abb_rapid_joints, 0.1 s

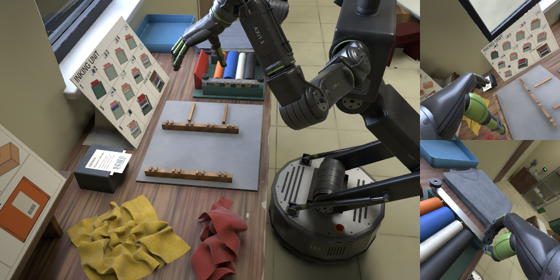R joints 123 16 -113 122 98 -98 159, 367 -103 91, 1 1 -100, 47 -88 0, 17, tips 14 31 124, 24 63 125, 6 63 125, -10 42 56, -22 42 51. L joints 126 75 -76 97 83 -107 31, 400 446 329, 1 0 -100, -97 -25 -1, 96, tips 15 12 123, 21 -106 124, 4 -106 125, -13 -107 122, -28 -104 102. Torso joints 286. Base. Camera 54 1219 829, 29 -68 -67, -93 -36 -5
T_ROB_R: MoveAbsJ [123.3,15.8,-113.0,121.8,98.1,-97.9,158.7], vmax, fine, tool0;
T_ROB_R: g_MoveTo 16.8;
T_ROB_R: Set_thumb [13.8,31.0,123.7];
T_ROB_R: Set_index [24.0,62.9,124.9];
T_ROB_R: Set_middle [6.2,62.5,125.2];
T_ROB_R: Set_ring [-10.3,42.0,55.9];
T_ROB_R: Set_little [-21.8,41.7,51.0];
T_ROB_L: MoveAbsJ [126.1,75.2,-75.7,97.2,83.0,-107.0,31.4], vmax, fine, tool0;
T_ROB_L: g_MoveTo 96.0;
T_ROB_L: Set_thumb [15.0,12.0,123.1];
T_ROB_L: Set_index [21.1,-105.6,124.2];
T_ROB_L: Set_middle [4.0,-106.2,125.3];
T_ROB_L: Set_ring [-12.5,-106.9,121.5];
T_ROB_L: Set_little [-28.1,-104.4,102.2];
Set_torso [286.1];
Set_base [0.0,0.0,0.0];

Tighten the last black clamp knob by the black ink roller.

T_ROB_R: MoveAbsJ [123.4,16.0,-112.8,122.0,97.3,-97.7,157.1], vmax, fine, tool0;
T_ROB_R: g_MoveTo 2.8;
T_ROB_R: Set_thumb [14.8,33.5,123.2];
T_ROB_R: Set_index [23.5,61.9,124.4];
T_ROB_R: Set_middle [6.2,61.5,124.7];
T_ROB_R: Set_little [-21.3,41.7,50.9];
T_ROB_L: MoveAbsJ [126.1,75.2,-75.7,97.1,83.0,-106.9,31.4], vmax, fine, tool0;
Set_base [0.0,-0.1,0.0];
